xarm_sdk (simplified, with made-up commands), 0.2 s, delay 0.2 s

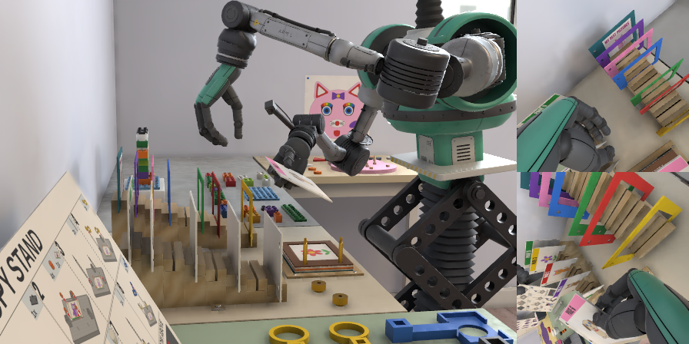R 398 109 180, 12 99 2, 56 -5 -82, 0, tips 15 40 124, 20 53 126, 4 53 124, -13 51 122, -27 49 109. L 523 181 257, -39 -4 -92, -92 9 39, 15, tips 15 -32 124, 21 -62 125, 4 -62 125, -12 -62 121, -27 -63 110. Base. Camera 664 1334 391, -17 -97 -17, -99 17 1
right.set_servo_cartesian([397.5, 108.6, 179.7, -88.4, -34.5, -7.9])
right.set_gripper_position(0)
right.move_thumb(15.4, 40.1, 124.4)
right.move_index(20.4, 53.5, 126.1)
right.move_middle(3.7, 52.6, 124.2)
right.move_ring(-12.8, 50.7, 121.5)
right.move_little(-27.0, 49.2, 109.3)
left.set_servo_cartesian([523.3, 180.8, 257.0, 157.1, -4.3, -93.8])
left.set_gripper_position(129)
left.move_thumb(14.8, -32.0, 124.3)
left.move_index(21.1, -61.6, 124.9)
left.move_middle(3.6, -61.5, 124.8)
left.move_ring(-12.3, -61.7, 121.0)
left.move_little(-27.1, -62.6, 109.6)
base.move(0.0, 0.0, 0.0)

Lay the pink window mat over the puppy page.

right.set_servo_cartesian([376.2, 109.3, 152.2, -93.9, -20.2, -6.9])
right.move_thumb(16.7, 57.3, 118.0)
right.move_index(19.7, 40.8, 121.2)
right.move_middle(4.0, 49.3, 122.7)
right.move_ring(-11.9, 49.8, 120.8)
right.move_little(-26.8, 49.0, 109.3)
left.set_servo_cartesian([588.2, 125.9, 240.5, 173.7, -1.6, -92.4])
left.set_gripper_position(125)
left.move_thumb(14.8, -32.1, 124.3)
left.move_index(20.8, -61.4, 124.9)
left.move_middle(3.6, -61.7, 124.8)
left.move_ring(-12.2, -61.8, 121.0)
left.move_little(-27.1, -64.7, 109.6)
base.move(0.1, 0.0, 0.0)
